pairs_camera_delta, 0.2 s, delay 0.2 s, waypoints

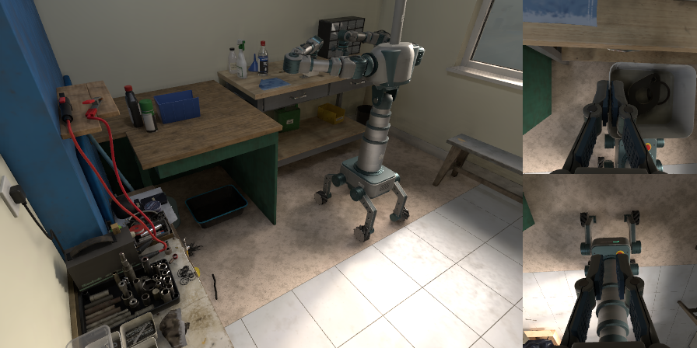R 536 -709 2052, 2 82 57, 87 -29 40, 14. L 289 -684 1980, -17 44 88, 86 -36 35, 2. Base. Camera 924, -1 -82 -57

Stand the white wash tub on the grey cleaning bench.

R: position x=+0 y=+0 z=+0 rotation rx=+0.4 ry=-0.1 rz=+0.3 | L: position x=-19 y=-21 z=+31 rotation rx=-0.3 ry=+0.1 rz=-0.2 grip=-2 | base forward=+0 left=+0 turn_left=+0.0
